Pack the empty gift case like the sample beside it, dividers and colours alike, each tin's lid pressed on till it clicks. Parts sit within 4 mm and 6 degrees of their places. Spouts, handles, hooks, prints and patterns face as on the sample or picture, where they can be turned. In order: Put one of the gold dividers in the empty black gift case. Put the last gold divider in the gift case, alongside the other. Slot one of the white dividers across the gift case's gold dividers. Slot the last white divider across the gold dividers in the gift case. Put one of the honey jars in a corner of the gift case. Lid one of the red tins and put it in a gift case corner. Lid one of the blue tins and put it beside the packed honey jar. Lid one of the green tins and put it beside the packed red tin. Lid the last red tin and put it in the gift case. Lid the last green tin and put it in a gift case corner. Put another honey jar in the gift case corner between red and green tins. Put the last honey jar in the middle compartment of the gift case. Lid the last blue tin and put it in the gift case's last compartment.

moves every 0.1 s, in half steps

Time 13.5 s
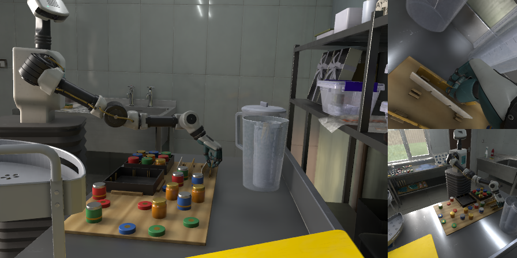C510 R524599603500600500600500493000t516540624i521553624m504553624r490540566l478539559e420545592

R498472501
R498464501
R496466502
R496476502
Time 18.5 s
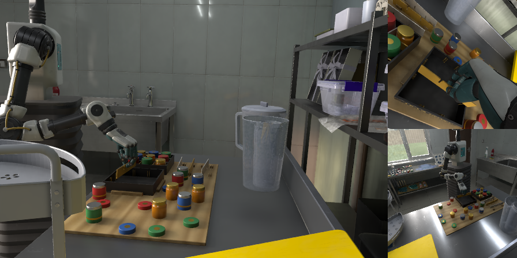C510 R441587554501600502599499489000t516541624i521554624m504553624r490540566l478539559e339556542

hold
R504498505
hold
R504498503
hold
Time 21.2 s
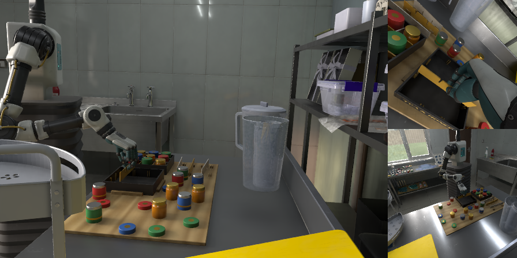C510 R442589554506600503600494499000t516541624i521554624m504553624r490540566l478539559e337554538

R500506504
R502506504
hold
hold
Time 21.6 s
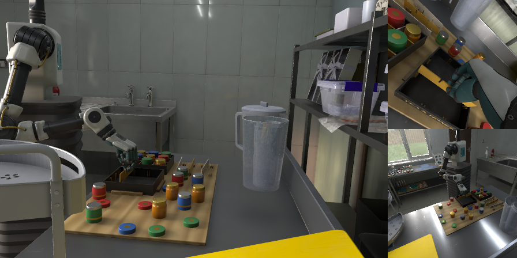C510 R441591554506600503600494499000t516541624i521554624m504553624r490540566l478539559e336555539

hold
R501498502
R501500502499500498500
hold
R499502503
R499504503
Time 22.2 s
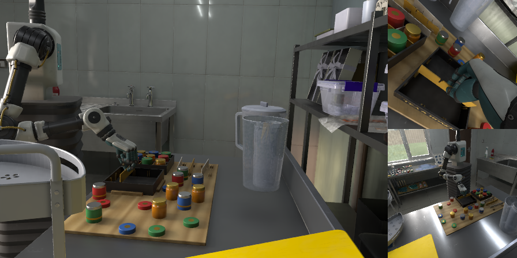C510 R442591554507600503600493499000t516541624i521554624m504553624r490540566l478539559e336555539

R501506502
hold
R501500502
hold
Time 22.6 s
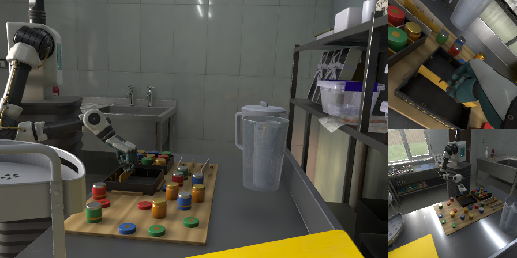C510 R442592554507600503600493499000t516541624i521554624m504553624r490540566l478539559e336555540

hold
hold
R501508502
R501516502
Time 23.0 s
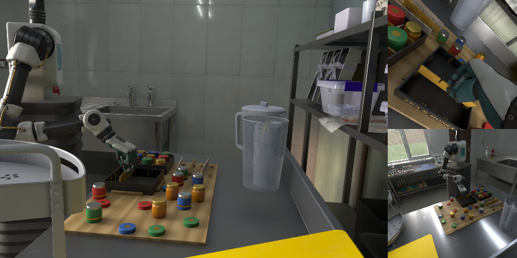C510 R441593554507600503600493499000t516541624i521554624m504553624r490540566l478539559e336555540

R499524503
R500522504
R500520504
R501512502
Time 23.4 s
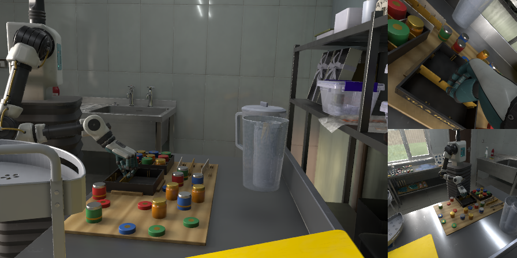C510 R441598554506600503600494499000t516541624i521554624m504553624r490540566l478539559e335555542

hold
R501500502
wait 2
R501498502t501508497i500496498m500499500
Rt500501500i500499500m500499500
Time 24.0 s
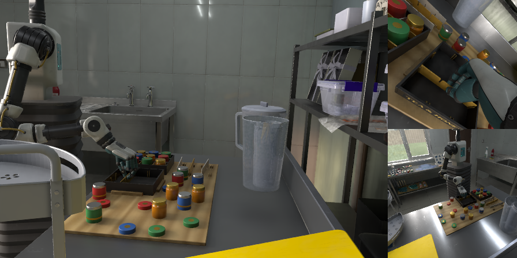C510 R441598554507600503600493499000t516541624i521554624m504553624r490540566l478539559e335555542

Rt500498500i500502500m500502500
R501496502t500496500i499504500m500504500
R501484502
R501470502t500497500i500502500m500502500
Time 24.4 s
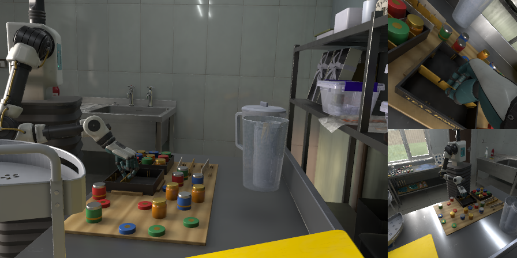C510 R441598554507600503600494499005t516537624i521558624m504557624r490540566l478539559e335555542

R501452502t500497500i502501500m501502500
R501442502t499497500i502501501m502503501
R502444504i502502501
R502456504m501502501
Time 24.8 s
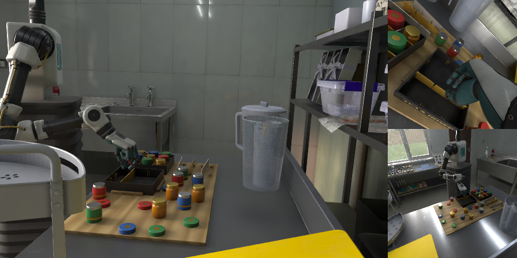C510 R441588554507600503600493499011t515534624i523560625m505560625r490540566l478539559e336554538

R501474502
R501488502
hold
hold
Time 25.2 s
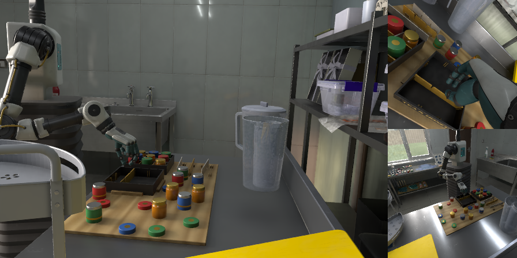C510 R441585554507600503600493499012t515533624i523561625m506560625r490540566l478539559e337554537

hold
B501501500
B503509500
B507523500
B512538500
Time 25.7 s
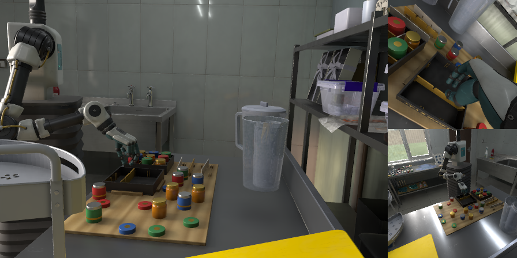C510 R442585557507600503600493499012t515533624i523561625m506560625r490540566l478539559e338554542

B516547500
R503496514498500501500 B516549501
B515545501
B511534500
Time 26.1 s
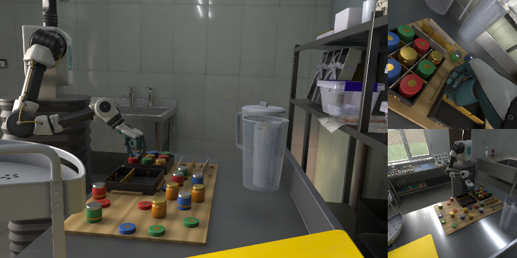C510 R445584581506600502600494499012t515533624i523561625m506560625r490540566l478539559e340554563

B506517500
hold
hold
hold
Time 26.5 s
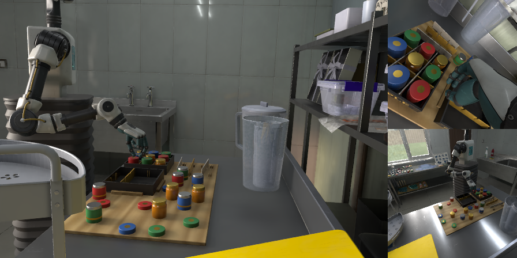C510 R445585583506600503600494499012t515533624i523561625m506560625r490540566l478539559e341553565

hold
hold
hold
hold
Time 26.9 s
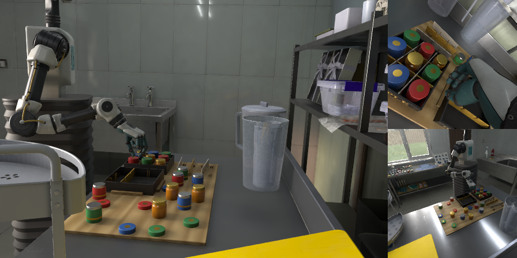C510 R445585584506600503600494499012t515533624i523561625m506560625r490540566l478539559e341554567

hold
hold
hold
R520496510
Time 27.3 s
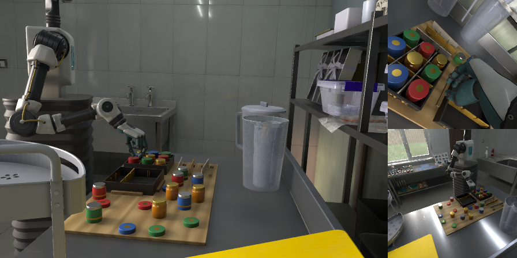C510 R445585584506600503600494499012t515533624i523561625m506560625r490540566l478539559e341554566

R544496521498502501500
R573496531499502503500
R594498539497502504500
R607498541497504504500
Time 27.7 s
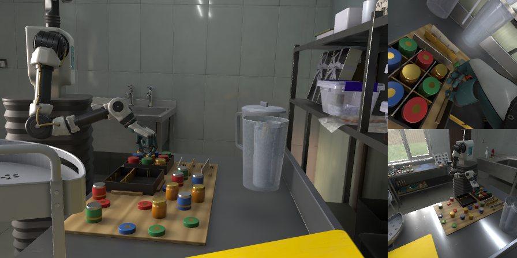C510 R457585588505600502600495498012t515533624i523561625m506560625r490540566l478539559e354559578

R610498544497504504500
R610496544499504503500
R610496542499504503500
R610496542499504503500
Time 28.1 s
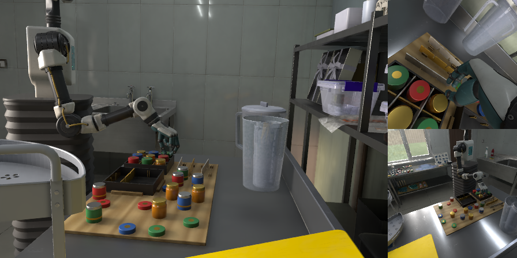C510 R479585597502600501600498495012t515533624i523561625m506560625r490540566l478539559e377558594

R607498541
R596510538498502501500
R581524534498502501500
R553534523498502501500
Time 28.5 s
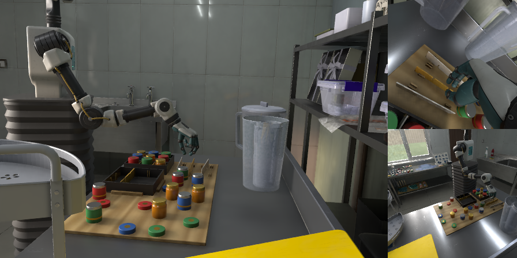C510 R499587604500600500600500494012t515533624i523561625m506560625r490540566l478539559e395550603

R527534514
R506524504499502498500
hold
hold
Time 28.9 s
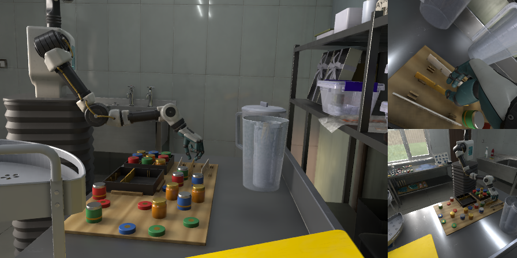C510 R503592606500600500600500493012t515533624i523561625m506560625r490540566l478539559e399548604

hold
hold
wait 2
R496496500
hold
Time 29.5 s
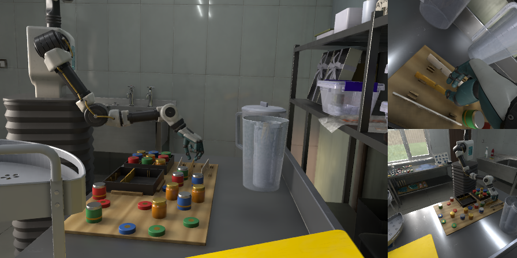C510 R502592606500600500600500493012t515533624i523561625m506560625r490540566l478539559e398548604

R496496500
hold
hold
R496508502
R496518502
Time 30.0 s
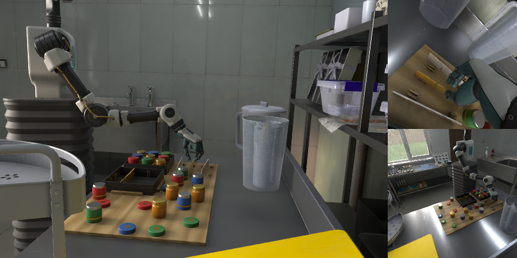C510 R502594605500600500600500493012t515533624i523561625m506560625r490540566l478539559e398549604

R496526502
R498524501
R498524501
R496520502
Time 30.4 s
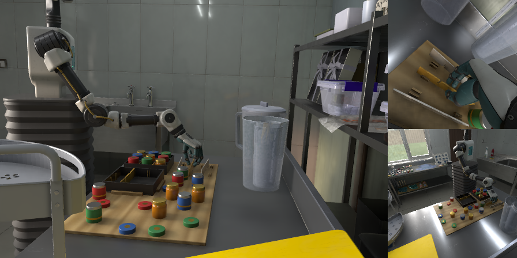C510 R502599605500600500600500493012t515533624i523561625m506560625r490540566l478539559e398549604

R496512502
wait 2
R498496501
hold
Rt501507500i498496499m499496500
hold
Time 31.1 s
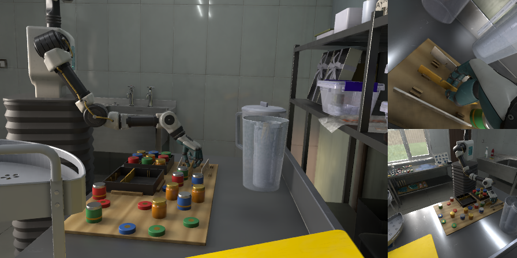C510 R502601605500600500600500493010t515535624i523560625m505560625r490540566l478539559e398549604

Rt501508499i498496499m499495499
Ri499496499m499495498
Rt500504499i500496499
Rt500506498m500494498
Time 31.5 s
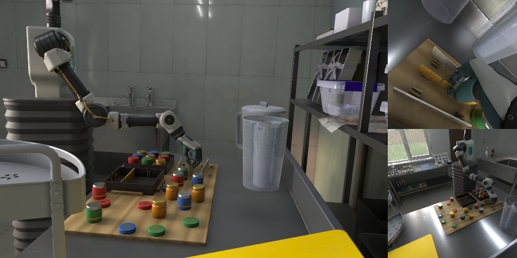C510 R502601605500600500600500493000t516540624i521555624m504555624r490540566l478539559e398549604

Rt500509497i500496499
Rt501512496
Rt501513495m501494497
Rt501514495i499496499m501493496
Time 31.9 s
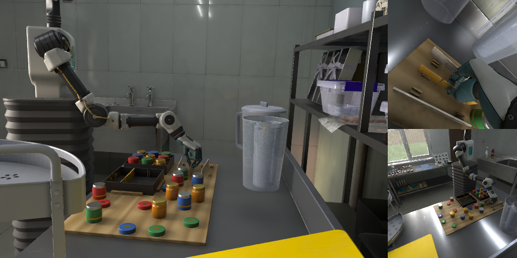C510 R502601605500600500600500493000t516541624i521555625m504554625r490540566l478539559e398549604

Rt501514495i499495499
hold
hold
R498480501
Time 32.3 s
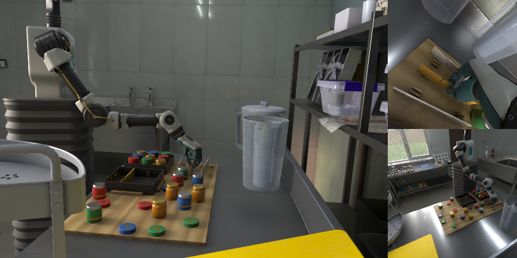C510 R502601605500600500600500493000t516542624i521555625m505554625r490540566l478539559e398549604

R498460501
R497432499
R491416495
R470418470
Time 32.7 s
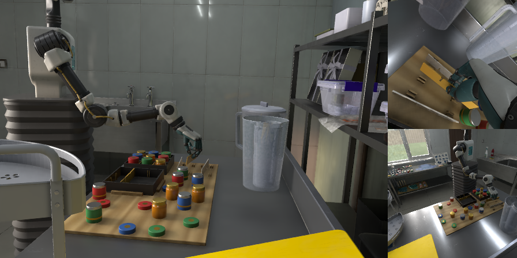C510 R501588604501600500600499493000t516542624i521556626m505554624r490540566l478539559e397549604

R445434442
R428462420503498501500
R421482411
R418496409
